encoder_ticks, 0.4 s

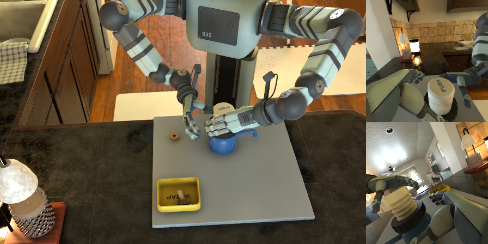R joints 108 13 40 117 -40 55 0, 486 132 996, 23 96 -18, 97 -23 3, 81, tips 12 -20 98, 18 99 99, 3 99 100, -10 99 97. L joints 129 40 33 79 -8 -62 -26, 515 187 1054, -49 -50 -71, -72 69 0, 81, tips 13 19 99, 17 -97 100, 4 -98 101, -11 -98 97. Torso joints 683. Base. Camera 1273 393 1799, -66 -29 -69, -38 93 -3
3279,2199,2502,3378,1597,2673,2046,81,12,-20,98,18,99,99,3,99,100,-10,99,97,3517,2499,2424,2947,1953,1345,1755,81,13,19,99,17,-97,100,4,-98,101,-11,-98,97,683,0,0,2048

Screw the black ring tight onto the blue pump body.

3426,2386,2629,3502,2008,2562,2235,81,12,-20,98,17,98,99,3,99,100,-10,98,97,3650,2506,2349,2930,1999,1308,1755,81,13,19,99,17,-97,99,4,-98,101,-11,-98,97,683,0,0,2048
